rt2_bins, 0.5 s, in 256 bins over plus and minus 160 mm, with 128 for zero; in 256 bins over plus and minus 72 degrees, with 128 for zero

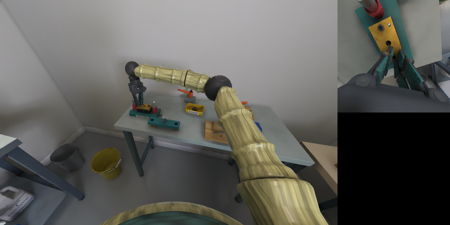R 831 131 945, 0 0 -100, -53 85 0, 14. Camera 136 -10 1385, 78 -8 -62, -10 -99 0

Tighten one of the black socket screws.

0 128 128 128 128 128 129 237
